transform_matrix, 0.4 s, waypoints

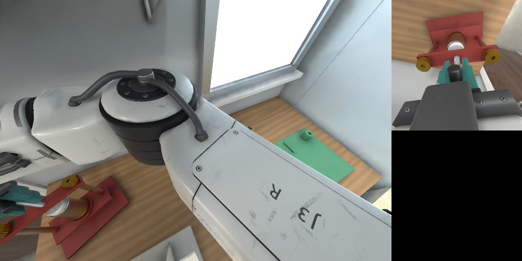R 593 566 249, 0 0 -100, -70 71 0, 21. Base. Head -6 54. Camera 515 188 583, 58 -6 -81, -10 -99 0
matrix: -0.710 -0.704 0.000 0.593 -0.704 0.710 -0.003 0.566 0.002 -0.002 -1.000 0.249; gripper: 0.021
base: 0.000 0.000 0.000
head: -0.101 0.949

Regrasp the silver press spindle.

matrix: -0.991 0.137 -0.003 0.594 0.137 0.991 -0.002 0.566 0.003 -0.002 -1.000 0.249; gripper: 0.000
